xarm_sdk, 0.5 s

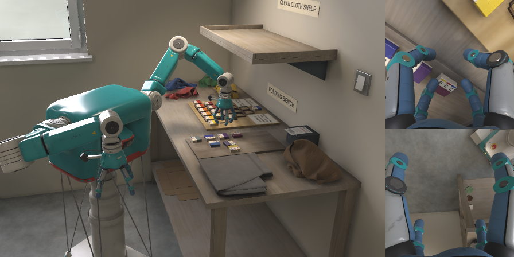R 418 -317 957, 0 1 -100, 0 100 1, 126, tips 0 -73 123, 72 0 123, 0 72 123, -72 0 123. L 298 567 874, 0 0 -100, -73 69 0, 53, tips 0 33 123, 33 0 123, 0 -33 123, -33 0 123. Base. Camera 1274 -1111 1623, -53 76 -38, 82 58 1
right.set_servo_cartesian([418.5, -317.4, 956.7, 179.4, 0.2, 180.0])
right.set_gripper_position(850)
right.move_thumb(0.0, -72.6, 123.2)
right.move_index(72.4, 0.0, 123.3)
right.move_middle(0.0, 72.4, 123.3)
right.move_ring(-72.4, 0.0, 123.3)
left.set_servo_cartesian([298.2, 567.4, 874.0, -180.0, 0.3, -133.4])
left.set_gripper_position(358)
left.move_thumb(0.0, 33.2, 123.2)
left.move_index(33.5, 0.0, 123.4)
left.move_middle(0.0, -33.3, 123.3)
left.move_ring(-33.1, 0.0, 123.0)
base.move(0.0, 0.0, 0.0)

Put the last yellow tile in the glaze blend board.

right.set_servo_cartesian([418.6, -317.5, 956.2, 179.4, 0.2, 180.0])
left.set_servo_cartesian([379.2, 483.2, 874.4, -179.6, 0.2, -133.9])
left.set_gripper_position(356)
left.move_thumb(0.0, 33.5, 123.2)
left.move_index(33.3, 0.0, 123.4)
left.move_middle(0.0, -33.8, 123.3)
left.move_ring(-33.4, 0.0, 123.0)
base.move(-0.1, 0.0, 0.0)
